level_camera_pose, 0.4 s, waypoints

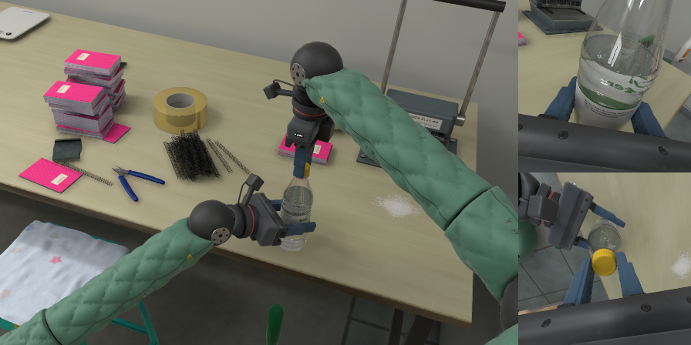R 122 637 795, 0 100 -1, 40 1 92, 30. L 135 779 801, 88 26 41, 42 0 -91, 60. Camera 854, 4 64 77, 100 -6 0
R531659449500600499540501592030 L534695450588526541542500409060

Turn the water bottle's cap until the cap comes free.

R531659449500600499537501593000 L534695450587526541542500409056
